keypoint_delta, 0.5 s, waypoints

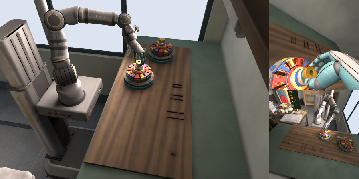R 22 622 856, 0 100 0, 61 0 -79, 26, tips 12 20 104, 21 59 105, 5 58 105. Base. Camera 765, 0 69 72, 100 0 0

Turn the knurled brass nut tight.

R501500502548500509453500489t500498500i500501500m500501500 B500500500
